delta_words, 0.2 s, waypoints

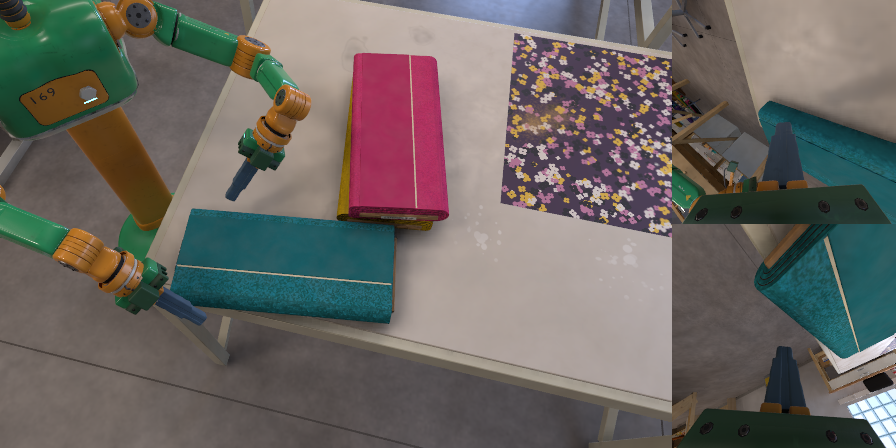R -235 819 239, 62 76 -22, 68 -37 64, 0. L -199 818 493, -56 72 -41, 81 58 -10, 0. Camera 1672, 1 89 46, 100 -1 0

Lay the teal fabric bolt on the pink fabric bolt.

R left 1 tipaway 0 L right 0 open 1
